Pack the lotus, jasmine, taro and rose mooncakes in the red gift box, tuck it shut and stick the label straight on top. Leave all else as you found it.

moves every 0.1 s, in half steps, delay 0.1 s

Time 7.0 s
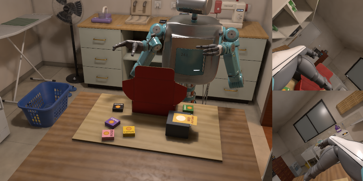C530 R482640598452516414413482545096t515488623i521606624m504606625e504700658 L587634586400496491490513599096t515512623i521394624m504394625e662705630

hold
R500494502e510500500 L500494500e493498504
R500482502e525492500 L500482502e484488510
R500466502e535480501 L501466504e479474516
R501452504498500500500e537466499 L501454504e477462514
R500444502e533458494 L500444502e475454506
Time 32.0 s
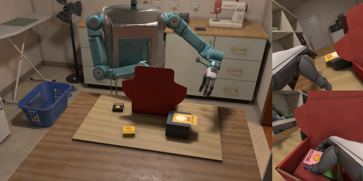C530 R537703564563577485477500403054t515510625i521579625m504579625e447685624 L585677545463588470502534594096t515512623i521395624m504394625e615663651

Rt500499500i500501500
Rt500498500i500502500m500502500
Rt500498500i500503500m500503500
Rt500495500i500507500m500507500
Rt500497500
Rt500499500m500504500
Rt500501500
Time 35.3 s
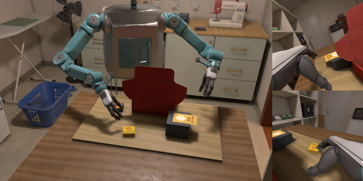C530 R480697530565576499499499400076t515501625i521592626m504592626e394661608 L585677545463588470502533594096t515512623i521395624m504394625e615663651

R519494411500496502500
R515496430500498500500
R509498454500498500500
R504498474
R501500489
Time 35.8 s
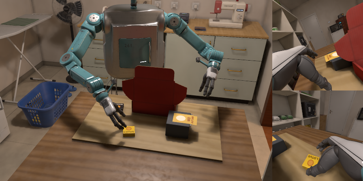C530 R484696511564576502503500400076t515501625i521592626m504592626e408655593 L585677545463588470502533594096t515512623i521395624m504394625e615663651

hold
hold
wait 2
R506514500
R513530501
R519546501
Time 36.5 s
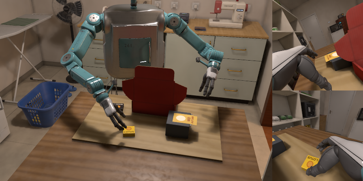C530 R484697510564576502503500400076t515501625i521592626m504592626e410656592 L585677545463588470502534594096t515512623i521395624m504394625e615663651

R521552501t500501500i500498500m500497500
R517546504t500507500i500492500m500492500
R511532501t500511500i500489500m500488500
R504516499t500510500i500489500m500488500
Rt500510500i500489500m500493500
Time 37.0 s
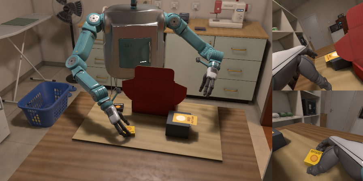C530 R489708510564576502503500400063t515507625i521585626m504585626e416660593 L585677545463588470502533594096t515512623i521395624m504394625e615663651

Rt500504500i500495500m500503500
R500500502t500502500i500499500m500499500
Rt501506499i499497499m500497499
Rt501509499i499494499m500495499
hold
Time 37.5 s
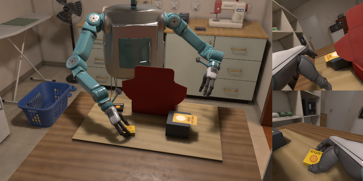C530 R489709511564576502503500400055t515511625i521580625m504581625e416660593 L585677545463588470502534594096t515512623i521395624m504394625e615663651

Rt500511499i500492499m500495499
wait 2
R494486501
R488472509
R475462533
R464460561501502498500e425496537
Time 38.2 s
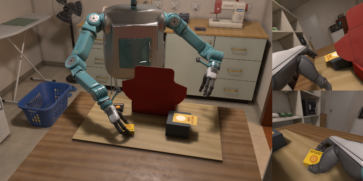C530 R488706511564577502503500400053t515511624i521579625m504580625e414660594 L585677545463588470502533594096t515512623i521395624m504394625e615663651

R459468584503504497500e414500552
R461478598503504497500e418504566
R465486606503502495500e425504572
R465486606503502495500e430496573
R467488607503504497500e436492574
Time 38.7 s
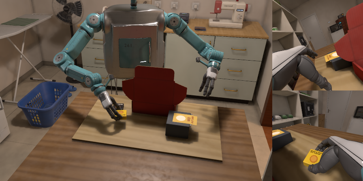C530 R478698533566575501500501400053t515511624i521579625m504580625e393660608 L585676545463588470502534594096t515512623i521395624m504394625e615663651

R471488608503504497500e440486573
R476486609503504495500
R484484607503504495500
R505480594502504493500
R532476579502502493500
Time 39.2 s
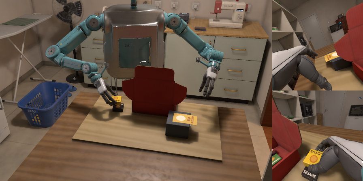C530 R470695562568573499495503400053t515511624i521579625m504580625e377657628 L585677545463588470502534594096t515512623i521395624m504394625e615663651

R562470559500502494500
R586466540499504494500
R600468520497508497500e597586474
R606476504498510500500e622584459
R609486489500512506500e643574452
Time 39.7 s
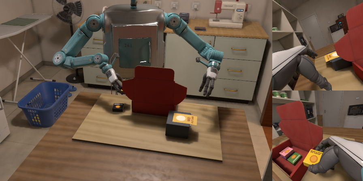C530 R488687576572569495490503401053t515511624i521579625m504580625e389671631 L585676545463588470502533594096t515512623i521395624m504394625e615663651

R606498480499514513500e649556452
R593506477499514513500e630532461
R573510478499512511500
R546510484500508506500
R525508492499504504500
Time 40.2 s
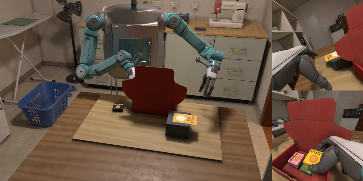C530 R514687571564576486478500403053t515511624i521579625m504580625e427684620 L585677545463588470502533594096t515512623i521395624m504394625e615663651

R509504496
hold
hold
R504510499
R510522498
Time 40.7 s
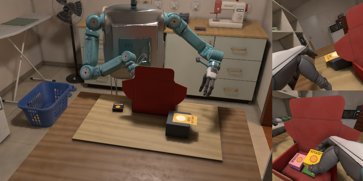C530 R516687570562577485477500403053t515511624i521579625m504580625e429684619 L585677545463588470502534594096t515512623i521395624m504394625e615663651

R517538496
R522550497
R520548497e504504507
R512540497
R506530499
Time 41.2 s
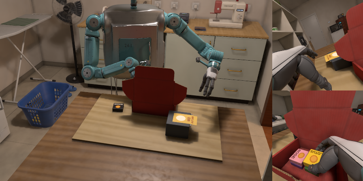C530 R521698569562577485477500403053t515511624i521579625m504580625e430685622 L585677545463588470502533594096t515512623i521395624m504394625e615663651

R502522500t501509500i500495500m500497500
R502512500t500503500i500498500m500499500
Rt500499500i500501500m500501500
Rt500499500i500501500m500501500
Rt500498500i500502500m500502500
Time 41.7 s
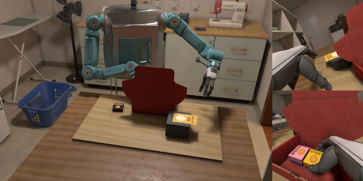C530 R522703569562577485477500403057t515509624i521581625m504581625e430686623 L585677545463588470502534594096t515512623i521395624m504394625e615663651

Rt500498500i500502500m500503500
Rt500495500i500506500m500506500
Rt500497500
Rt500499500
hold
hold
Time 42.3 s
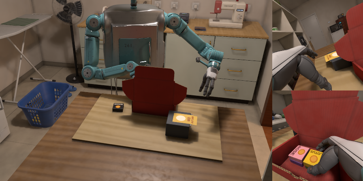C530 R522703569562577485477500403066t515506624i521587625m504587625e430686623 L585677545463588470502533594096t515512623i521395624m504394625e615663651

hold
R496490501
R494478501
R496466501499498502500
R504456501495498505500t501498500i500503500m500503500
R520448499490498509500t501497500e529490474
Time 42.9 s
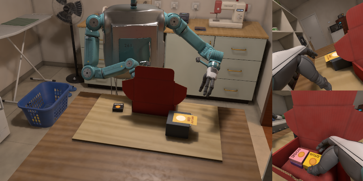C530 R521697569562577484477499403066t515506624i521587625m504587625e430685622 L585677545463588470502534594096t515512623i521395624m504394625e615663651

R534444498486494512500e543484465
R543438498484492517500e556480459
R545434499482492517500e562478460
R539444499485494514500e551478466
R529460499490494511500
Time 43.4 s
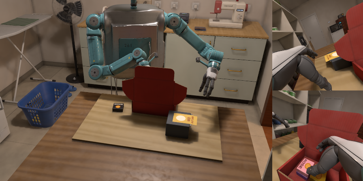C530 R531680568552582476485481403071t515503624i521590625m504590625e445680611 L585677545463588470502533594096t515512623i521395624m504394625e615663651

R516476498493496506500
R508488500
hold
R500500500500500500500
hold
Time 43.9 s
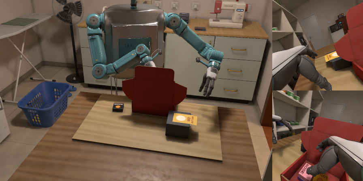C530 R533677568550583474487478403071t515503624i521590625m504590625e448678610 L585677545463588470502533594096t515512623i521395624m504394625e615663651

R500500500
B500501499
B497506495
B492516488
B486527479
B482537471
B478546465
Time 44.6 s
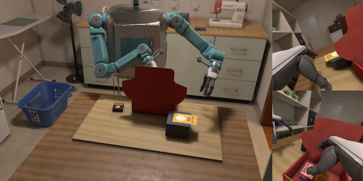C530 R537676571549583472482478404071t515503624i521590625m504590625e455678619 L587677546462588472507533594096t515512623i521395624m504394625e624663650

B476552460
B474555457
B474556457
B475555458
B476552460
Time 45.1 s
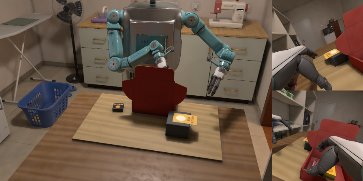C530 R548676581544583465469478408071t515503624i521590625m504590625e472678638 L595676549458588477520533592096t515512623i521395624m504394625e644663647

B478546464
B482538470
B487528478
B492517486
B497507494
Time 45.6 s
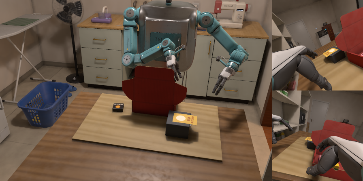C530 R561676587539583460457478413071t515503624i521590625m504590625e493678654 L603677549455588483532534589096t515512623i521395624m504394625e664663640

hold
hold
hold
hold
L500500500
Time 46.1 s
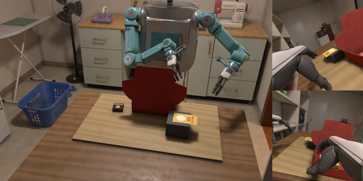C530 R560676587539583459456478413071t515503624i521590625m504590625e493678654 L602677549455588483532533589096t515512623i521395624m504394625e664663640

hold
hold
hold
R487498499 L489494499498498499500
R470498495499500502500 L474488496495498497500
R442496492499498504500 L449478494491494496500
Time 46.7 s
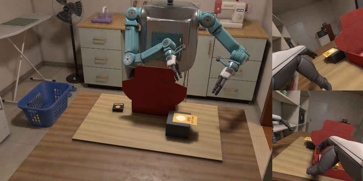C530 R558676587538583459456477413071t515503624i521590625m504590625e491678655 L600675549456588481532535588096t515512623i521395624m504394625e663664639

R419494489500498506500 L430468493488492495500
R404494489498500507500e420490512 L415460490484490494500
R400494488496500507500e413486516 L409458490482488492500
R398492488496498509500e413482522 L407458492480488493500
R396492489498498509500e414478528 L408460494480488493500
